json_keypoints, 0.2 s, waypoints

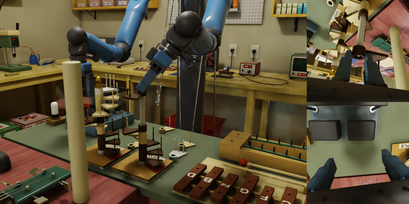R 610 -188 185, 0 0 -100, 0 100 0, 94. L 734 182 274, 23 -55 -80, 92 40 0, 27. Camera 1472 629 461, -84 -47 -26, -49 87 0
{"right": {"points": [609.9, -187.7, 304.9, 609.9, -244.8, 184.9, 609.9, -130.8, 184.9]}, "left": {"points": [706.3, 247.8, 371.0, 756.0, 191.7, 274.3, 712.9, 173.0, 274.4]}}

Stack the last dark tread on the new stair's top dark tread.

{"right": {"points": [610.0, -187.7, 304.9, 610.0, -244.7, 184.9, 610.0, -130.7, 184.9]}, "left": {"points": [706.6, 247.8, 348.5, 752.2, 189.9, 251.9, 717.4, 174.8, 252.0]}}
